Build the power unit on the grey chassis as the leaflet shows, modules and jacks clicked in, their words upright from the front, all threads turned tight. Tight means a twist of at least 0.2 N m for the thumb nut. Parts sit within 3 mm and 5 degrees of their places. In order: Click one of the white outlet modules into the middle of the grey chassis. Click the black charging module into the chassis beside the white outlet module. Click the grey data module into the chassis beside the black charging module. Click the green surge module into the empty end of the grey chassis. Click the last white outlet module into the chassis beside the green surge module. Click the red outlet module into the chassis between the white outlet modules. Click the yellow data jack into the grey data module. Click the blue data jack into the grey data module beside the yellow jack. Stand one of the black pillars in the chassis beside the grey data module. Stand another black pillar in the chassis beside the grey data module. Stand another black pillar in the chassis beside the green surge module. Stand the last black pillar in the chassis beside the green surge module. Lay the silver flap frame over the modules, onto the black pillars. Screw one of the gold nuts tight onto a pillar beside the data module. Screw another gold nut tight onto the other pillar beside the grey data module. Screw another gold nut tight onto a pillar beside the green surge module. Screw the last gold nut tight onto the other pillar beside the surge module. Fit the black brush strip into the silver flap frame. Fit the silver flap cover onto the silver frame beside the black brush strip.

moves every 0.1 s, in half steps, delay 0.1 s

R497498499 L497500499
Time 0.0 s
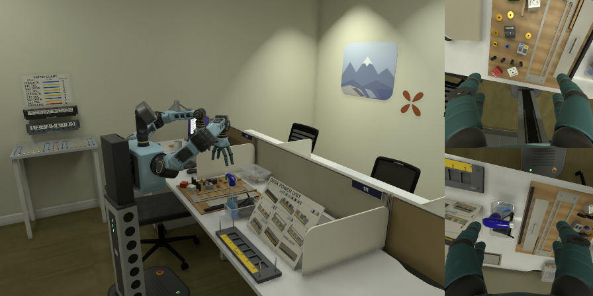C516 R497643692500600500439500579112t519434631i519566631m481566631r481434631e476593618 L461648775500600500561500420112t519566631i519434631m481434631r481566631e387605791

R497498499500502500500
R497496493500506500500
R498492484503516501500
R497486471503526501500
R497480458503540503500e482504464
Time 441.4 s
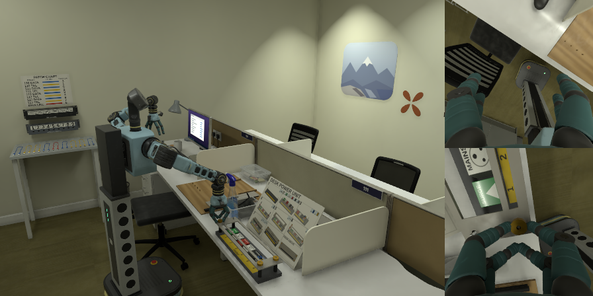C516 R492704637501600496403500475020t519483630i519520632m481504626r481495626e434610607 L377631818500600501583501445112t519566631i519434631m481434631r481566631e309611825

Rt500514494i500475489m500488492r500512492
Rt500499500i500500499m500503500r500497500
Rt500498500i500502500m500506500r500494500
Rt500496500i500504500m500508501r500492501
Rt500494500i500506500m500513502r500488502
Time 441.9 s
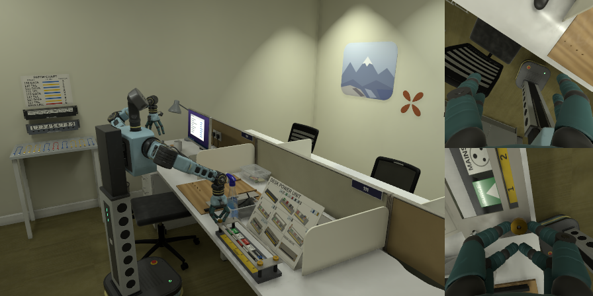C516 R492704637501600496403500475024t519481630i519521631m481508626r481491626e434610607 L377631818500600501583501445112t519566631i519434631m481434631r481566631e309611825

R497500499t500493501i500503500m500514504r500488504
Rt500497501m500512504r500489504
R499500498
hold
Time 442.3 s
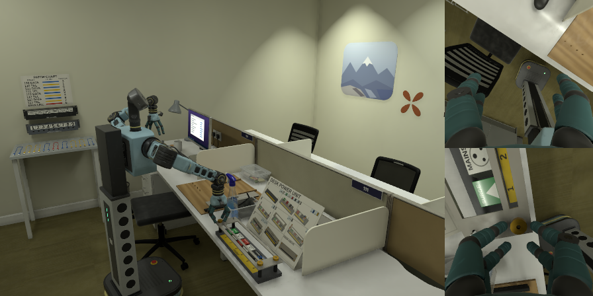C516 R492704637501600496403500475033t519475631i519525632m481522630r481478630e434610607 L377631818500600501583500445112t519566631i519434631m481434631r481566631e309611825

hold
hold
hold
hold
Rt499500500
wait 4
Ri500499499m500499500r500501500
R498500501500502500500t501501500
R500500500500506500500
R500500500500512500500
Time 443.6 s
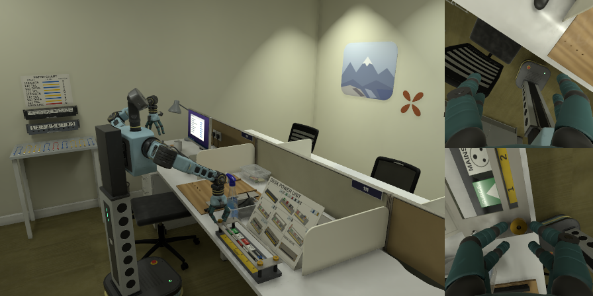C516 R492704637501600496403500476032t518476631i519524631m481523631r481477631e434610607 L377631818500600501583500445112t519566631i519434631m481434631r481566631e309611825

R502500499500522500500
R504500500500532500500
R504498500500536500500
R506498500500536500500
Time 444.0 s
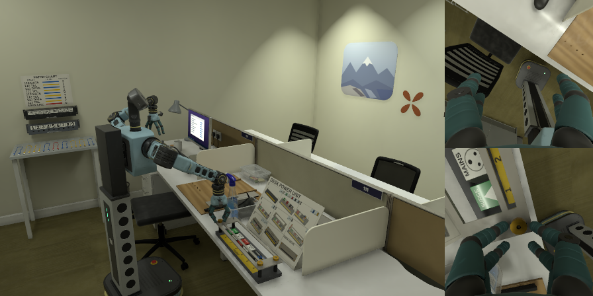C516 R493704637501600496401500487031t519477631i519524631m481523631r481477631e435610607 L377631818500600501583500445112t519566631i519434631m481434631r481566631e309611825

R504498500500526500500
Rr500499500
hold
R499500496r500497501
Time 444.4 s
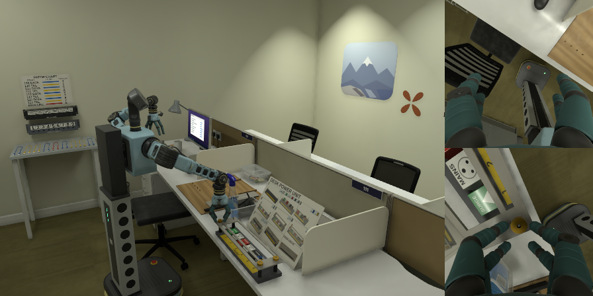C516 R493704637500600496400500501031t519477631i519524631m481523631r481478631e436610607 L377631818500600501583500445112t519566631i519434631m481434631r481566631e309611825

hold
hold
Rt500506500i500495500m500495500r500505500
R499500498500498500500t500511500i500489500m500489500r500511500
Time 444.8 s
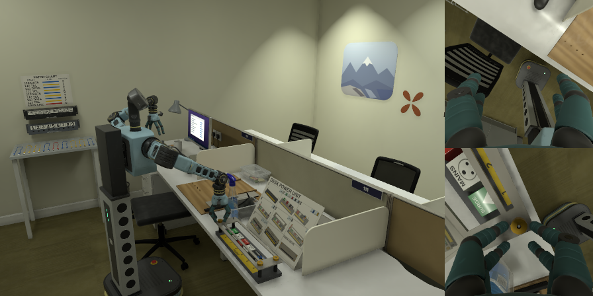C516 R493703637500600496400500501031t519477631i519524631m481523631r481477631e435610607 L377631818500600501583500445112t519566631i519434631m481434631r481566631e309611825

Rm500489500
Rt500501500i500498500m500501500r500501500
Rt500510495i500484493m500488494r500512494
R497502499t500520489i500469483m500474484r500526484
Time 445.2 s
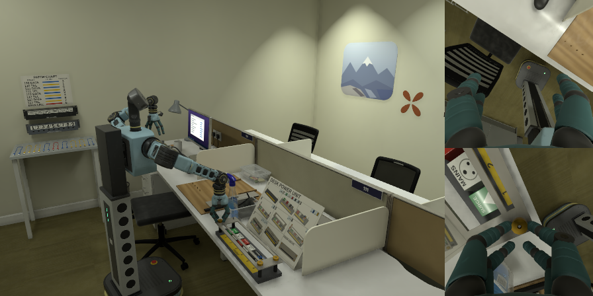C516 R493703637500600496400500500021t519482632i519520632m481515631r481485631e435610607 L377631818500600501583500445112t519566631i519434631m481434631r481566631e309611825

Rt500527484i500460474m500465476r500535476
Ri500462475m500475482r500525482
Rt500528485i500460474m500474482r500526482
Rt500527486
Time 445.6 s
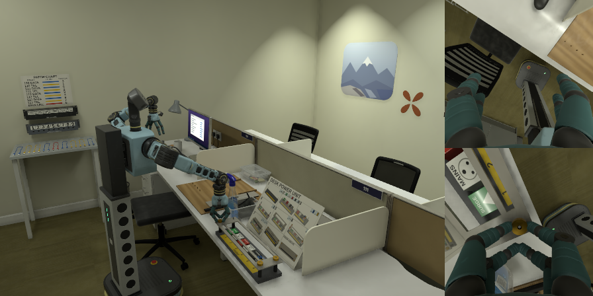C516 R493704637500600496400500500017t519484630i519518630m481505625r481495626e435610607 L377631818500600501583501445112t519566631i519434631m481434631r481566631e309611825

R497498499500502500500
R499498498500510500500
R502498499500520500500
R504498499499538498500
R507498497499556498500
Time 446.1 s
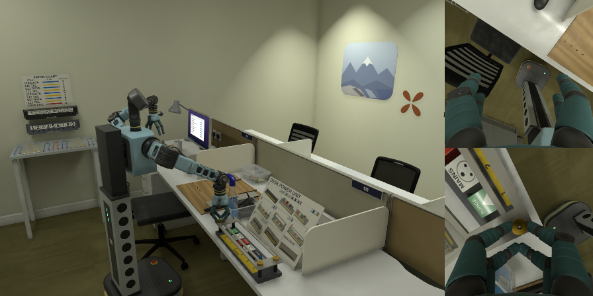C516 R494704637500600496400500506017t519484630i519518630m481505626r481495626e436610607 L377631818500600501583501445112t519566631i519434631m481434631r481566631e309611825

R511498496499578498500
R512498493500594500500
R513498490500606500500e507508502
R513498489500610500500e507508502
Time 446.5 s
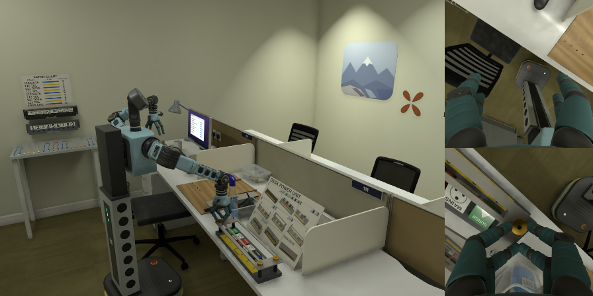C516 R495704636498600496411500545017t519484630i519518630m481505626r481495626e437611608 L377631818500600501583500445112t519566631i519434631m481434631r481566631e309611825

R512498487499612498500e504510500
R509498486499612498500
R507498484499612498500
R504498483500612500500
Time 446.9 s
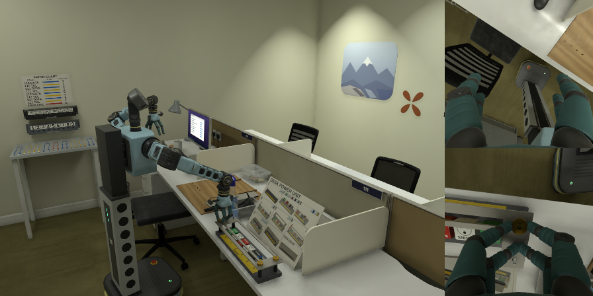C516 R497704634496600498452500588017t519484630i519518630m481505626r481495626e438612608 L377631818500600501583500445112t519566631i519434631m481434631r481566631e309611825

R502498482500612500500
R499498481500612500500
R497498482500612500500
R495498482500610500500
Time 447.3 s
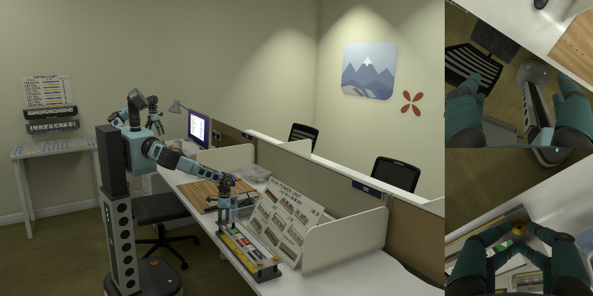C516 R498704631496600500510500600017t519484630i519518630m481505626r481495626e438612608 L377631818500600501583500445112t519566631i519434631m481434631r481566631e309611825

R493498483500602500500e490500495
R492498486500592500500
R491498488500580500500
R493498492498568501500
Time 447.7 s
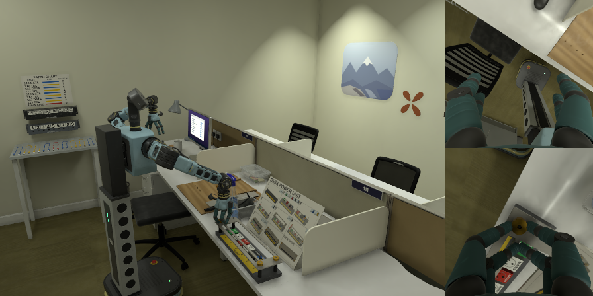C516 R497704629496600503560500580017t519484630i519518630m481505626r481495626e436611607 L377631818500600501583500445112t519566631i519434631m481434631r481566631e309611825

R493498494498560501500
R493498494500554500500
R493498494500554500500
R493498494500554500500
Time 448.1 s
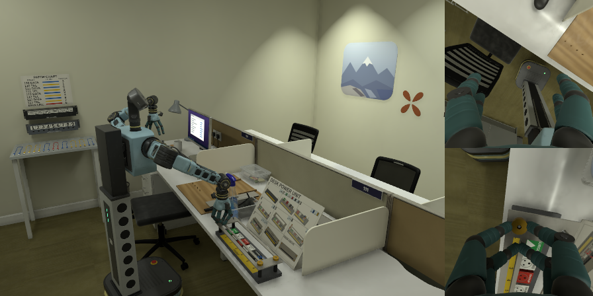C516 R496704628497600503583500556017t519484630i519517630m481505626r481495626e435610607 L377631818500600501583500445112t519566631i519434631m481434631r481566631e309611825

R492498495500554500500
R492498497500554500500
R492498497500554500500
R492498497500552500500
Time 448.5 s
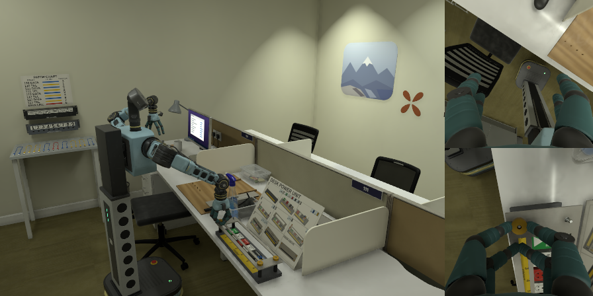C516 R494704628498600504595500530017t519484630i519517630m481505626r481495626e433608607 L377631818500600501583500445112t519566631i519434631m481434631r481566631e309611825

R495498498500542500500
R495498498500532500500
R497498497500524500500t500527487i500460473
R500500500500494500500
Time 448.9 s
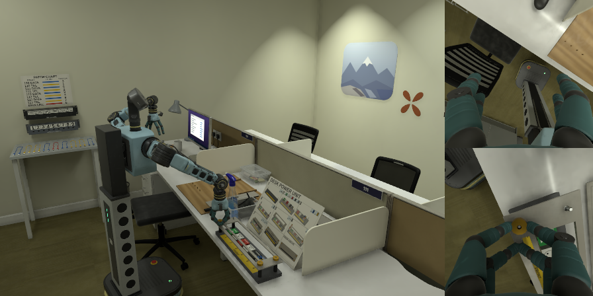C516 R493704627499600504600501509017t519484630i519518630m481505626r481495626e433607607 L377631818500600501583500445112t519566631i519434631m481434631r481566631e309611825

R502500499500488500500
hold
hold
hold
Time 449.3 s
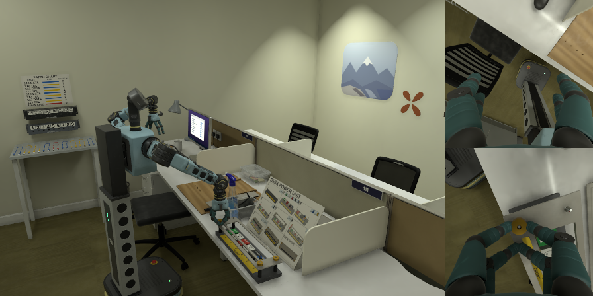C516 R494704627499600504599501512017t519484630i519517630m481505626r481495626e433607607 L377631818500600501583500445112t519566631i519434631m481434631r481566631e309611825

R496500500500514500500
R493500498500528500500
R490500497500540500500
R490500497500544500500
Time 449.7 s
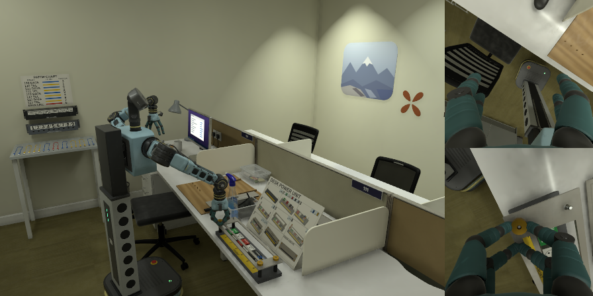C516 R493704627499600504600500505017t519484630i519517630m481505626r481495626e432607607 L377631818500600501583500445112t519566631i519434631m481434631r481566631e309611825

R493500498500534500500
R495500498
hold
hold
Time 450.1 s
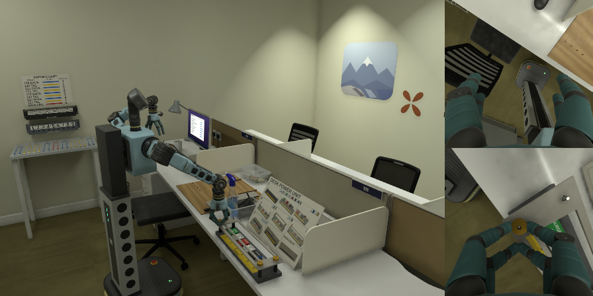C516 R492704627500600504599500488017t518484630i519517630m481505626r481495626e432606607 L377631818500600501583500445112t519566631i519434631m481434631r481566631e309611825

hold
R495500498500516500500
R492500497500530500500
R492500497500530500500
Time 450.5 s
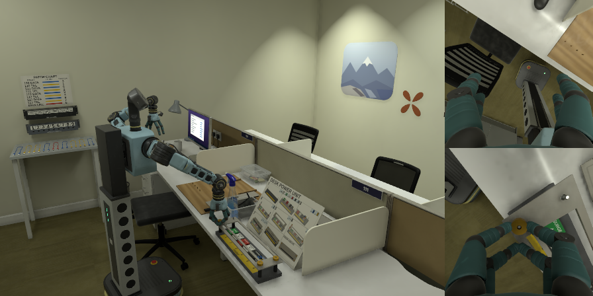C516 R492704628500600504599500485017t518484630i519517630m481505626r481495626e432606607 L377631818500600501583500445112t519566631i519434631m481434631r481566631e309611825

hold
hold
hold
hold
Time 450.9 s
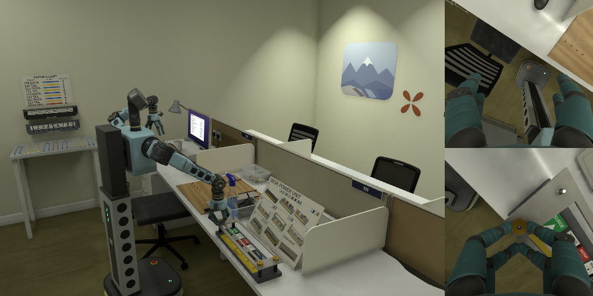C516 R492704628501600504597500474017t518484630i519517630m481505626r481495626e431605607 L377631818500600501583500445112t519566631i519434631m481434631r481566631e309611825

R494500496500512500500
R492500497500520500500
R492500497500520500500
hold
hold
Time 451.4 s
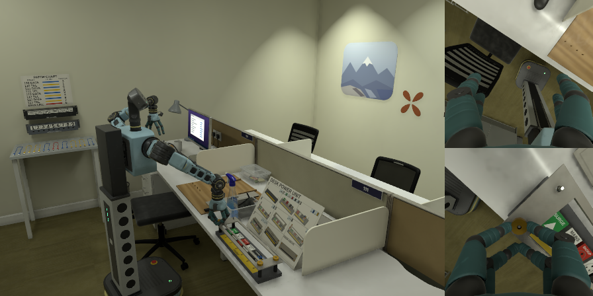C516 R491704628501600505595500468017t518484630i519518630m481505626r481495626e431605607 L377631818500600501583500445112t519566631i519434631m481434631r481566631e309611825

hold
hold
R497500499500500500500
Ri499460472
hold
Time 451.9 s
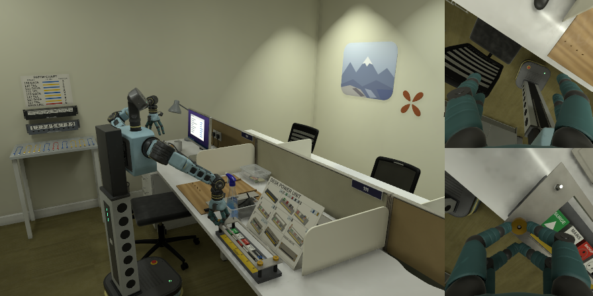C516 R491704628501600505594500466017t518484630i519517630m481505626r481495626e431605607 L377631818500600501583500445112t519566631i519434631m481434631r481566631e309611825

hold
R497500499
Ri499460472
Rm500475482
Rm500476482r500525481
Rt501526487i500461474m500478483r500523483
Rt500513495i500479491m500490493r500510493
Rt500499500i500501500m500504500r500496500
Rt500498500i500502500m500506500r500494500
Rt500496500i500504500m500508501r500492501
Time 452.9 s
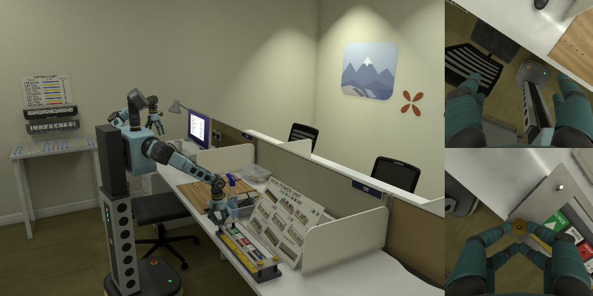C516 R491704628501600505594500466019t518483630i519519631m481506625r481494626e431605607 L377631818500600501583500445112t519566631i519434631m481434631r481566631e309611825

Rt500493500i500507500m500513503r500487503
Rt500492500i500508500m500514504r500486504
Rt500496501i500508501m500512504r500488504
Ri500507501
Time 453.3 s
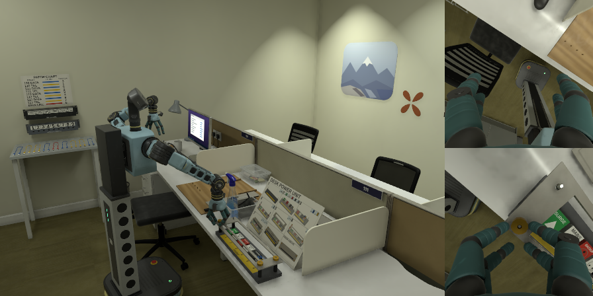C516 R491704628501600505594500466032t518476630i519524630m481518628r481482628e431605607 L377631818500600501583500445112t519566631i519434631m481434631r481566631e309611825

R500500500i500503500m500506502r500496501
Ri500499500m500506503r500498501
Ri500496500m500506503
Ri500496500m500506502
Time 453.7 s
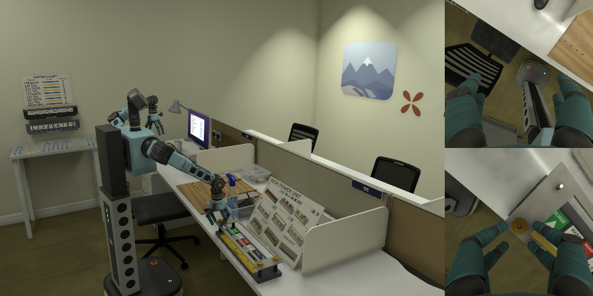C516 R491704628501600504594500466037t518475631i519529631m481522630r481475631e431605607 L377631818500600501583500445112t519566631i519434631m481434631r481566631e309611825

Rm500507502
hold
Rm500507502
hold
Rm500508502
R499490503
R496472506501502502500
R493444520501500502500m500506501
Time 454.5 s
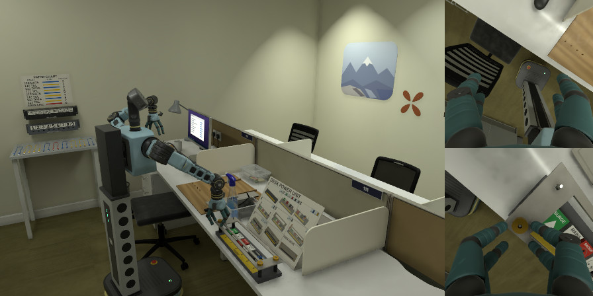C516 R491703628501600504594500466034t518475631i519526631m481525632r481474631e431605607 L377631818500600501583500445112t519566631i519434631m481434631r481566631e309611825

R487416539500496500500m500498499
R480392564500490500500m500496499
R476374582500486500500m500495499
R473364596498484501500m500497499
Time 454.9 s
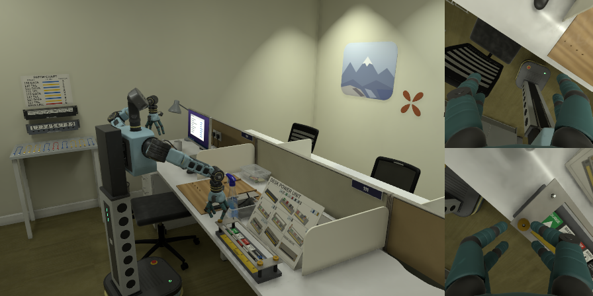C516 R490693633501600504594500467034t518475631i519525631m481528632r481474631e426601607 L377631818500600501583501445112t519566631i519434631m481434631r481566631e309611825

R470362606499484503500
R466370618499484503500e504500500
R464384630499484503500
R461406644501482502500
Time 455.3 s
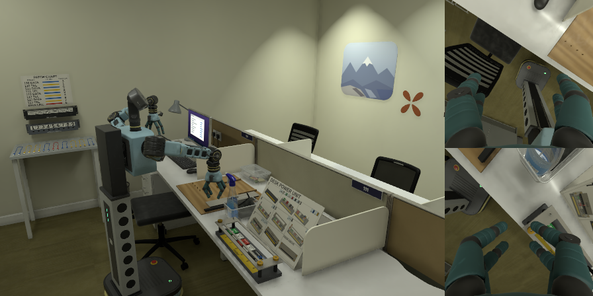C516 R486672648501600503597500475034t518475631i519525631m481525631r481474631e423598607 L377631818500600501583501445112t519566631i519434631m481434631r481566631e309611825

R457430656501482502500
R457456665501482502500
R455476672501482502500
R457492676501484502500
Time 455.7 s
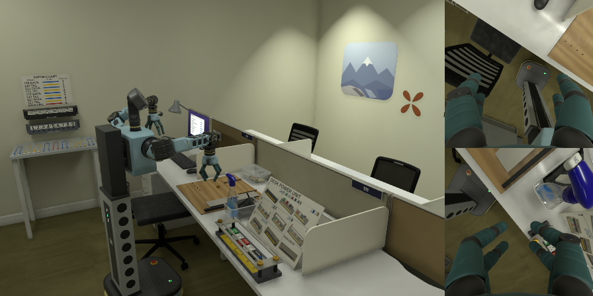C516 R480659671500600502599500484034t518475631i519525631m481525631r481474631e435602609 L377631818500600501583501445112t519566631i519434631m481434631r481566631e309611825

R459502677503484501500e689680633
R468514678503484501500e667676671
R477526678502484499500e632628685
R487542677500484500500e597566679
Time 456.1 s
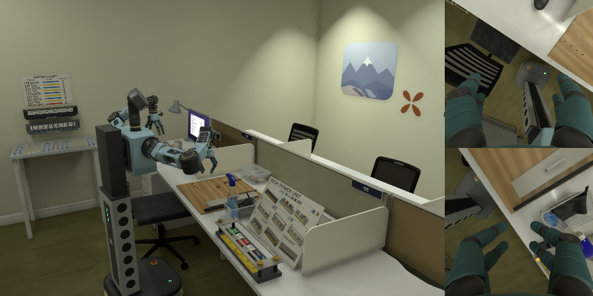C516 R475659698499600502600501493034t518475631i519525631m481525631r481474631e463625625 L377631818500600501583501445112t519566631i519434631m481434631r481566631e309611825

R498556672499482498500e570526664
R512570665499482498500e549508648
R524582656500482496500e532510638
R533590650501482497500e517518633
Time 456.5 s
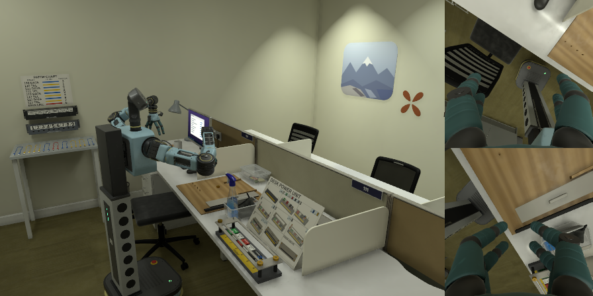C516 R475667725498600500600502502034t518475631i519525631m481525631r481474631e477634651 L377631818500600501583501445112t519566631i519434631m481434631r481566631e309611825

R536594649503482497500
R538596648503482497500
R536598649503482497500
R536598643503484497500
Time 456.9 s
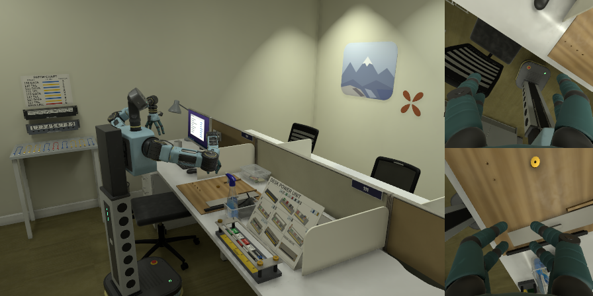C516 R480681748498600499599502511034t518475631i519525631m481525631r481474631e479637673 L377631818500600501583501445112t519566631i519434631m481434631r481566631e309611825

R533600635502484495500
R529600613502486495500
R521598588502486495500
R514588557
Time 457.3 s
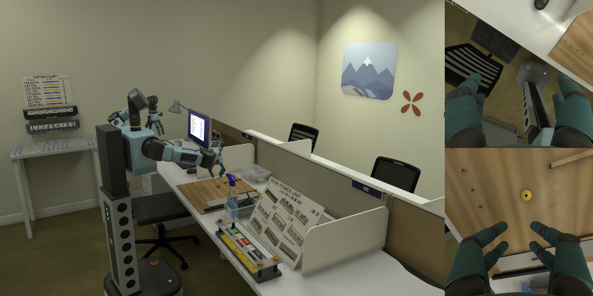C516 R486696769498600498598502519034t518475631i519525631m481525631r481474631e473641695 L377631819500600501583501445112t519566631i519434631m481434631r481566631e309611825

R507574529
R504554511
hold
R500516500
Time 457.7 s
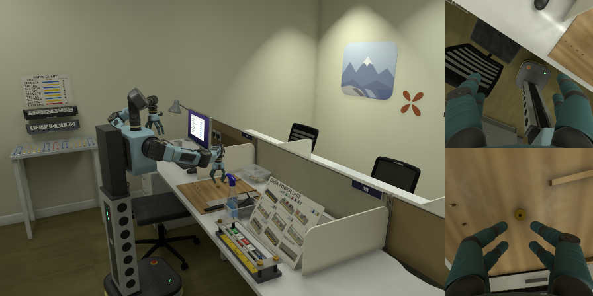C516 R488708777499600498597501523034t518475631i519525631m481525631r481474631e468644704 L377631819500600501583500445112t519566631i519434631m481434631r481566631e309611825

R499506498
hold
hold
hold
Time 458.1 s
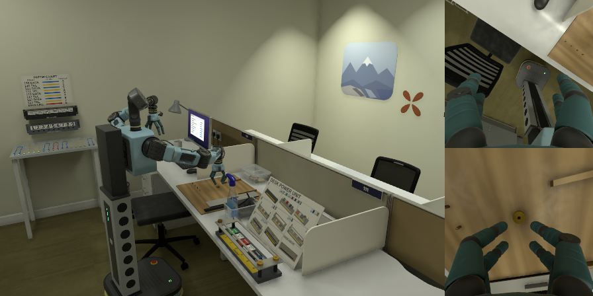C516 R488710777500600499597500523034t518475631i519525631m481525631r481474631e467645704 L377631819500600500583500445112t519566631i519434631m481434631r481566631e309611825

hold
hold
R500498496
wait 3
R499512498502498499500
R501524497
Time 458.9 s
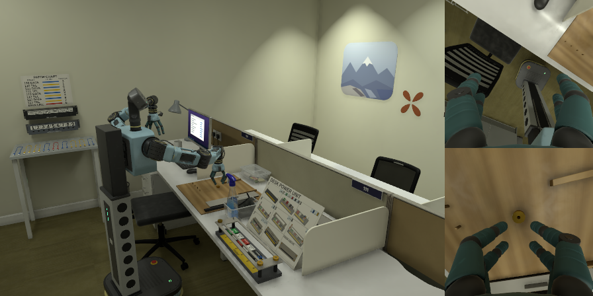C516 R488710777500600499597500523034t518475631i519525631m481525631r481474631e467645704 L377631819500600501583500445112t519566631i519434631m481434631r481566631e309611825

R501538497502496499500
R501542497
R499540498
R499532498
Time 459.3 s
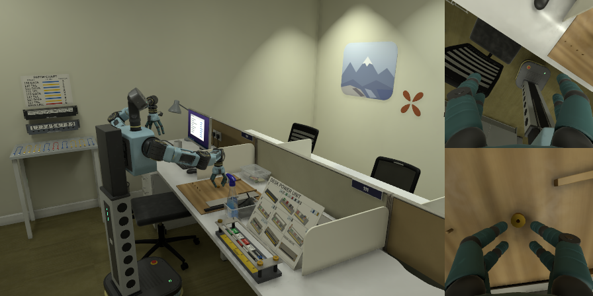C516 R489716777500600500597500525034t518475631i519525631m481525631r481474631e466647705 L377631819500600501583500445112t519566631i519434631m481434631r481566631e309611825

R499520496
hold
hold
hold
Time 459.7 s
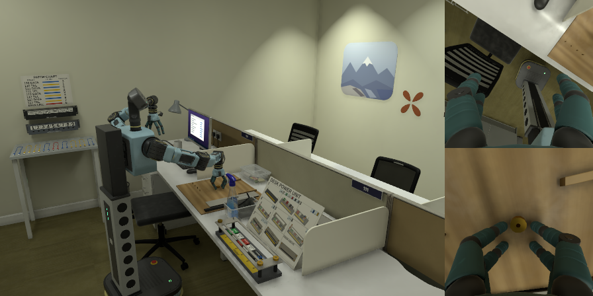C516 R489719777500600500597500525034t518475631i519525631m481525631r481474631e465649705 L377631819500600501583500445112t519566631i519434631m481434631r481566631e309611825

hold
Rt500506500i500489500m500489500r500512500
hold
Rt500506500i500493500m500493500r500506500
Rt500506500i500495500m500495500r500504500
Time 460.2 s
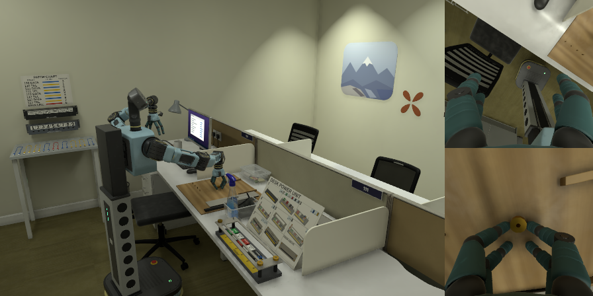C516 R489719777500600500597500525022t518480631i519518631m481517631r481483631e465649705 L377631819500600501583500445112t519566631i519434631m481434631r481566631e309611825

Rt500504498i500495498m500496498r500505498
Rt500508497i500488496m500490496r500512496
Rt500511495i500481492m500485493r500517493
Rt500511496i500481492m500487494
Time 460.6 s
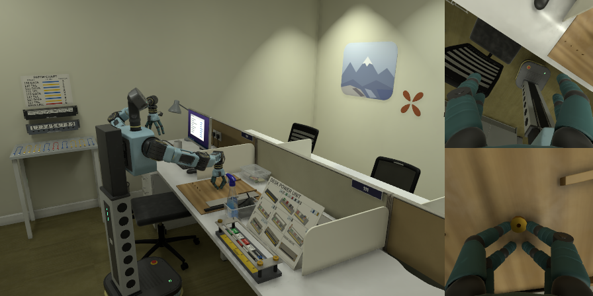C516 R489719777500600500597500525019t518482631i519517631m481510629r481491629e465649705 L377631819500600501583500445112t519566631i519434631m481434631r481566631e309611825

Rt500512496i500480492m500490496
R499498498r500508496
Rm500492497
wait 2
R499478498
